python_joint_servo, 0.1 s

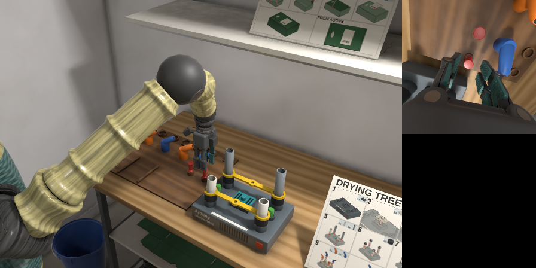R joints 134 26 21 98 -45 -50 -61, 780 -277 101, 0 0 -100, 100 0 0, 44. Torso joints 592. Camera -210 -932 988, 70 47 -54, 56 -83 0
arm.servo_j([2.337, 0.459, 0.360, 1.706, -0.789, -0.876, -1.066])
arm.gripper.move(0.044)
torso.move(0.592)

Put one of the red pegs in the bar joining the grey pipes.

arm.servo_j([2.334, 0.459, 0.358, 1.708, -0.791, -0.870, -1.064])
